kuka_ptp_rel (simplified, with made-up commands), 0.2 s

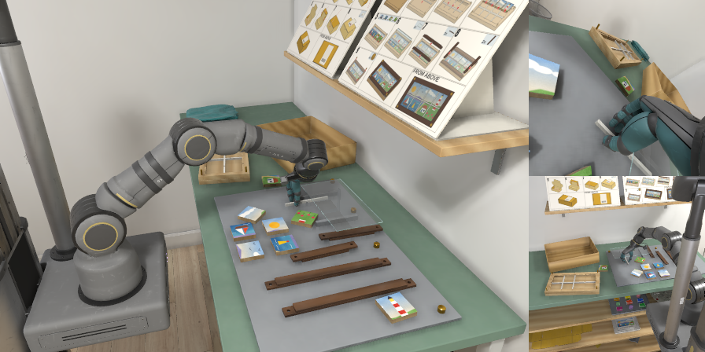R joints -12 50 -2 64 42 67 -99, 553 200 22, 0 0 -100, -4 100 0, 16, tips 13 25 104, 18 54 105, 3 54 105. Torso joints 439. Base. Camera 245 -789 631, 19 87 -45, 97 -23 -3

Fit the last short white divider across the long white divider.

PTP_REL {A1 0.06, A2 0.44, A3 0.10, A4 -0.08, A5 0.03, A6 -0.29, A7 -0.22}
GRIP(15.8)
